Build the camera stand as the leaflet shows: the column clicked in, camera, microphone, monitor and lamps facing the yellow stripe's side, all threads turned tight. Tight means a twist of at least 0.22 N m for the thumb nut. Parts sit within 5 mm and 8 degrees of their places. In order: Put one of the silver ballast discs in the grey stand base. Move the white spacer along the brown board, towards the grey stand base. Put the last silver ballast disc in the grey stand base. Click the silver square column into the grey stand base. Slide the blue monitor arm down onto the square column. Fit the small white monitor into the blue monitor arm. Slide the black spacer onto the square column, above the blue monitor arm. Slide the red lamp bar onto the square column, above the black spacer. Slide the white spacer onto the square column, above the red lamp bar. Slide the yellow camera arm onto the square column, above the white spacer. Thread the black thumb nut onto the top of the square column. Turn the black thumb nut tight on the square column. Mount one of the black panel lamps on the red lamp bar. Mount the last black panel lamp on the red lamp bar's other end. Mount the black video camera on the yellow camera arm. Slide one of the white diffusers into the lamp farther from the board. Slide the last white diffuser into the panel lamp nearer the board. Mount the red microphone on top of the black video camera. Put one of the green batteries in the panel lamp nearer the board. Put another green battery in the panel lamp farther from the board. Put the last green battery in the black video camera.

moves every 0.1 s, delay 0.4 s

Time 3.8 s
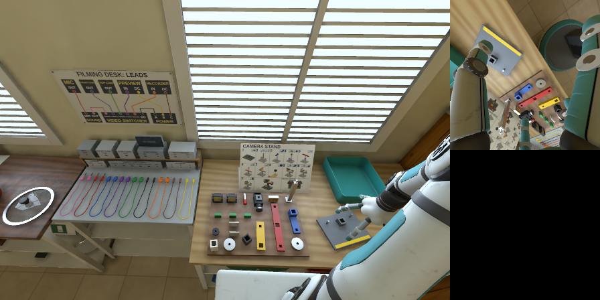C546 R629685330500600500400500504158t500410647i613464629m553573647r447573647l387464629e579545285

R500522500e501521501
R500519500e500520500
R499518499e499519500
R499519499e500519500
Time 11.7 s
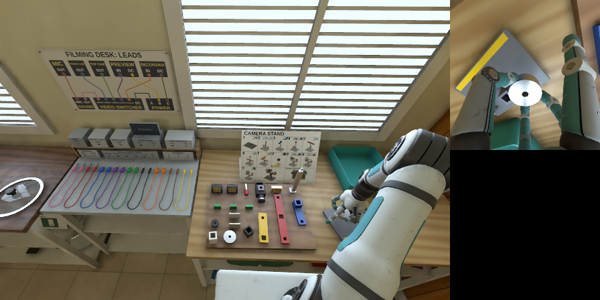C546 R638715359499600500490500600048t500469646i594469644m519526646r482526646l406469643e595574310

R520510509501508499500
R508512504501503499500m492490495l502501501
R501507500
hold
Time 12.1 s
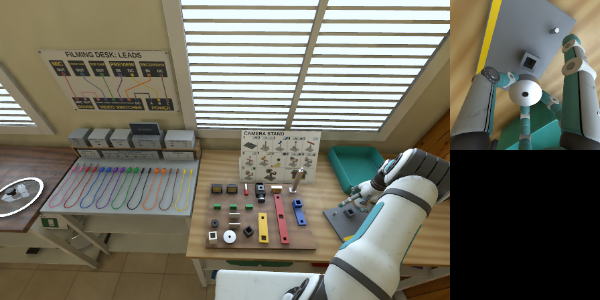C546 R660715368499600499523501597048t500469646i594469644m519526646r482526646l407470643e604590313

R499497499
hold
hold
hold
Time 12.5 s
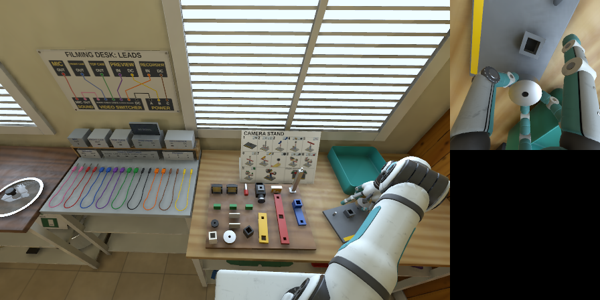C546 R667720371499600500533500594048t500469646i594469644m519527646r481526646l410471645e607598314

hold
R498497499
hold
Rm493489495r508491495l501500500
R499497499
hold
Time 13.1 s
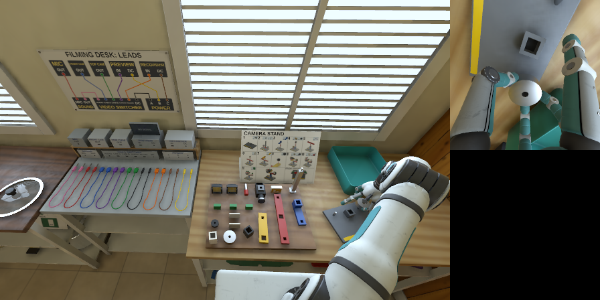C546 R667720371500600500533500594048t500469646i594469644m519527646r481525646l410471645e607598314

hold
R499498500
R499499500500500499500
R499500500
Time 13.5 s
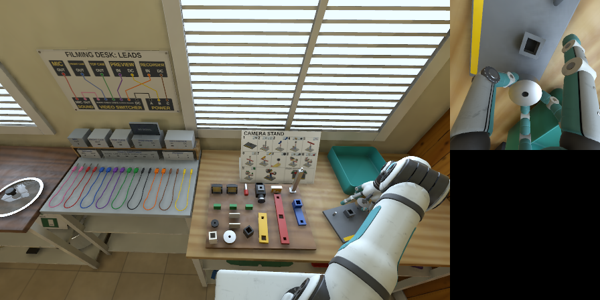C546 R667720371500600500533500594047t500469646i594469644m519526646r482526645l411471645e607598314

R499500499
R499502499
R500503499
R499503499
R499503499
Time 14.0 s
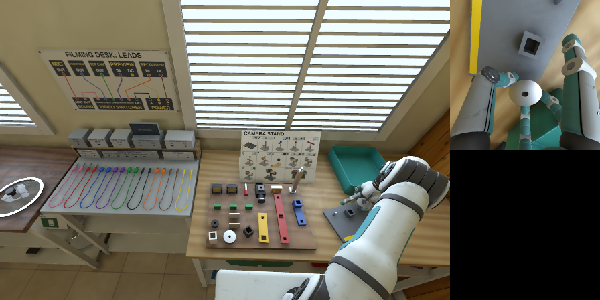C546 R667720372501600500533500594047t500469646i594469644m519526646r482526645l411471645e607598314

R499503499
R499503499
R499503499
R499503499
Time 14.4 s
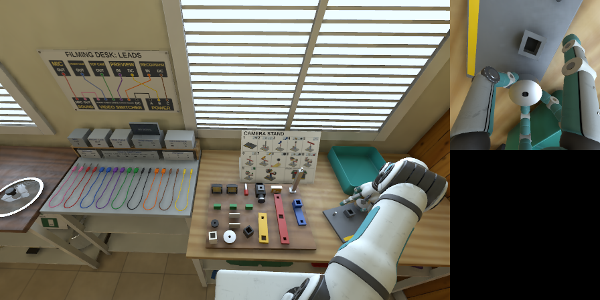C546 R667722372501600500533500594047t500469646i594469644m519526646r482526645l411471645e607600314

R499502499
R499503499
R499503499
R499503500t500512495m491490494
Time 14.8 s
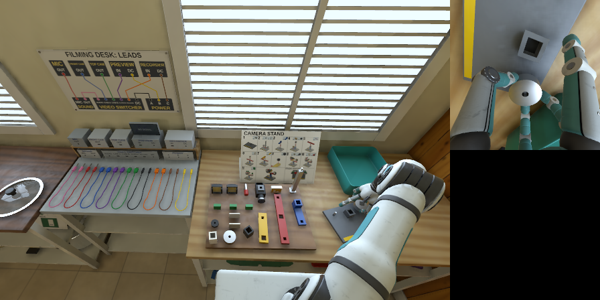C546 R667725372501600500533500594047t500469646i594469644m519526646r482526645l411471645e607602315

R500502500
R499502499
hold
hold
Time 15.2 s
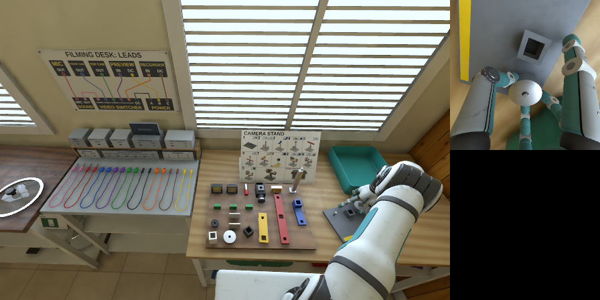C546 R667728371501600500533500594047t500469646i594469644m519526646r482526645l411471645e608603315

Rt500507498m496494498r504495498
Rt500501500m500499500r500499500
Rt500499500m500501500r500501500
Rm500501500
Rt500499500r500501500
R499498499t500499500m501500500
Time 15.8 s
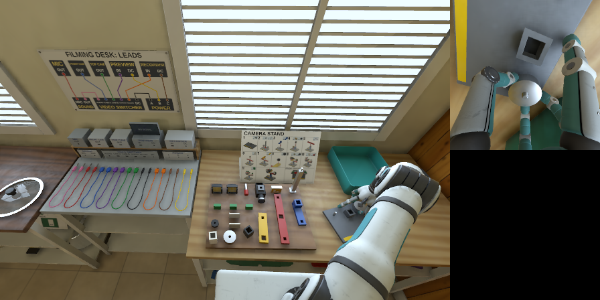C546 R667729372501600500533499594049t500468646i594469644m520527646r481526646l411471645e608605315

R499491499t500495500m503503500r497503500
R499483499t500493500i509497494m505506500r495506500l489496494
R499478499i511497493m504505500l484495491
R499479499i511497493m502503500l483494489
R500487500i509497493r499501501l487496490
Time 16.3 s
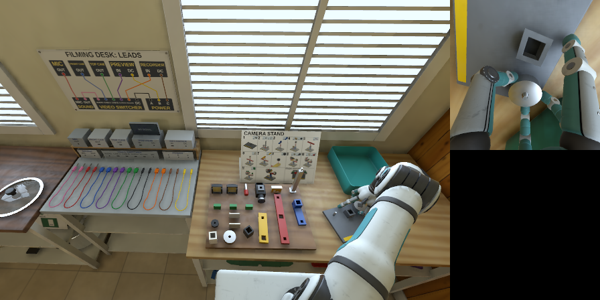C546 R667729372501600500533500594052t500467646i594469644m520528646r480527646l411471645e608605315

R500495500l491497492
Rt500499501l494498495
Ri504499497l496499497
R498497499t500501501i506498494r501498500
